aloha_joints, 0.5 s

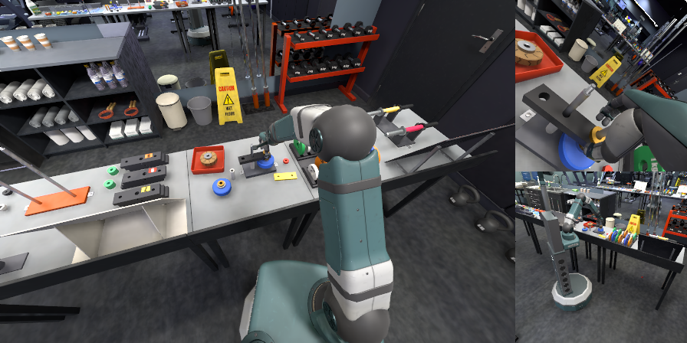R joints -25 36 99 8 0, 619 274 901, 0 0 -100, 91 42 0, 44, tips 15 17 124, 21 76 125, 4 77 126. Torso joints 599. Base. Head 11 53. Camera 13 187 1543, 60 12 -79, 19 -98 0
[-0.430, 0.637, 1.721, 0.137, 0.000, 0.46, 0.015, 0.017, 0.124, 0.021, 0.076, 0.125, 0.004, 0.077, 0.126, 0.599, 0.000, 0.000, 0.000, 0.194, 0.919]

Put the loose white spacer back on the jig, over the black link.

[-0.431, 0.555, 1.705, 0.235, 0.001, 0.46, 0.015, 0.018, 0.124, 0.021, 0.076, 0.125, 0.004, 0.077, 0.126, 0.599, 0.000, 0.000, 0.000, 0.194, 0.919]
